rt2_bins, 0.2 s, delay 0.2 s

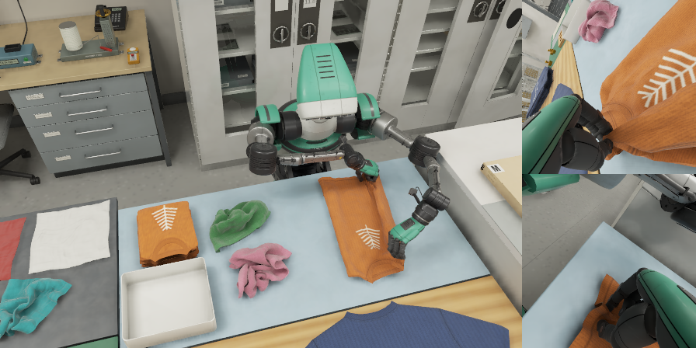R 332 156 815, -8 2 -100, -5 100 2, 2, tips 16 35 123, 16 61 125, 6 44 72, -10 41 64, -22 39 58. L 721 125 865, 29 2 -96, -6 100 0, 0, tips 10 -49 120, 18 -58 125, 2 -58 126, -12 -51 121, -28 -53 109. Base. Camera 1444 -478 2077, -69 13 -71, 19 98 -1

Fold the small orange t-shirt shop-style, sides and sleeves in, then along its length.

0 128 128 128 128 128 128 255 130 142 120 131 115 120 128 128 127 128 128 127 128 128 127 128 128 128 128 128 128 255 128 128 128 128 128 128 128 128 128 128 128 128 128 128 128 128 128 128
